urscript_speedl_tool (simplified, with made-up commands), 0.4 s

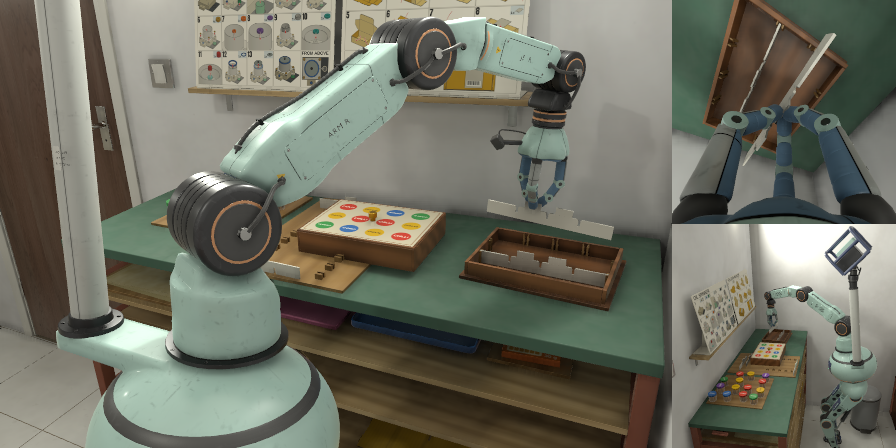R 375 401 1068, -8 100 -2, 54 6 84, 0, tips 0 -10 146, 5 4 146, -6 4 146. Base. Camera 535, -2 37 93, 100 5 0

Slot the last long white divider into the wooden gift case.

speedl(in_tool([-0.019, 0.012, 0.086, 0.00, 0.00, 0.00]), a=5)
rq_move(255)
set_thumb([0.000, 0.000, 0.000])
set_index([0.000, 0.000, 0.000])
set_middle([0.000, 0.000, 0.000])
set_base([0.000, 0.000, 0.000])
